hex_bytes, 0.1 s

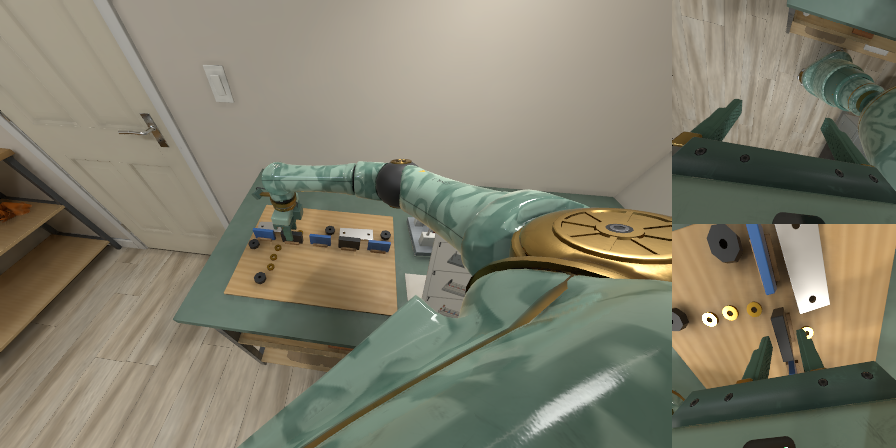R -141 548 449, 0 100 0, 13 0 99, 35. L -416 268 -9, 0 100 0, 99 0 -13, 110. Base. Head -37 49. Camera 1464, 0 75 66, 100 0 0

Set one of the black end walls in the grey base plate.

7FF7F882A800800800AEE800800800800800800000800800800800800
